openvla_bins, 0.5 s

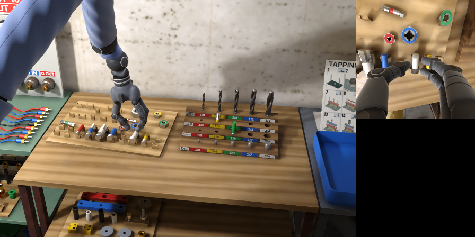R -170 25 1641, 16 86 49, 96 -3 -26, 24, tips 0 -24 177, 15 23 179, -15 22 178. Base. Camera 967, 1 -85 -53

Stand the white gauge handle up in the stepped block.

131 136 134 128 128 128 40 128 128 128 128 128 128 128 128 128 128 128 128
